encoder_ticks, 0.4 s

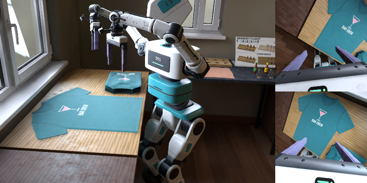R joints 23 116 3 96 -49 101 -149, 331 -443 1154, 16 24 -96, -33 -90 -28, 128. L joints 137 3 -109 64 138 -99 56, 440 1 1169, 0 0 -100, 0 -100 0, 128. Torso joints 319. Base. Camera 1236 1246 1651, -55 -73 -39, -80 60 2
2309,3367,2078,3138,1495,3198,357,128,3608,2082,805,2772,3623,922,2689,128,319,0,0,2048

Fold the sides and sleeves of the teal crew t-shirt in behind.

2404,3180,1918,3099,1364,3147,425,128,3608,2081,805,2770,3623,921,2688,128,318,0,0,2048
